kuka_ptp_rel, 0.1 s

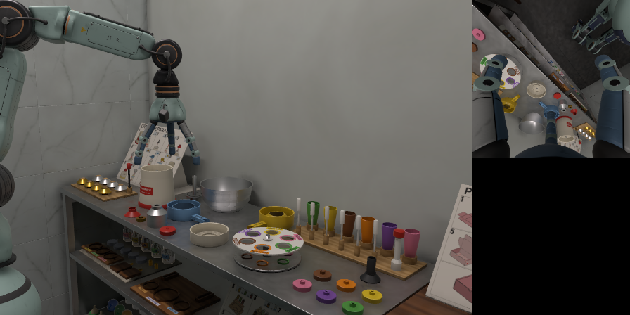R joints 52 1 98 8 74 -144, 262 -309 332, 0 0 -100, 0 100 0, 142, tips 0 -82 147, 71 41 147, -71 41 147. Torso joints 214. Base. Camera -663 -984 567, 87 45 -20, 46 -89 1

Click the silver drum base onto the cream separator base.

PTP_REL {A1 0.31, A2 -0.17, A3 0.20, A4 0.13, A5 -0.03, A6 -0.35}
SET_base({forward 18.9, left 0.3, turn_left -1.43})
